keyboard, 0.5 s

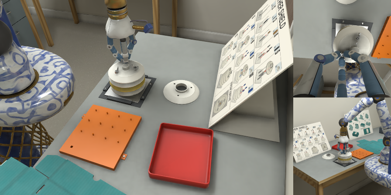R -103 510 730, 1 100 0, -72 0 -69, 9, tips 0 -12 147, 11 6 147, -11 6 147. Base. Camera 614, -4 69 72, 100 6 0

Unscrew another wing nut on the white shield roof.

> a1 s1 q62 x9 thumb 0 5 -4 index -7 -4 -5 middle 7 -4 -5
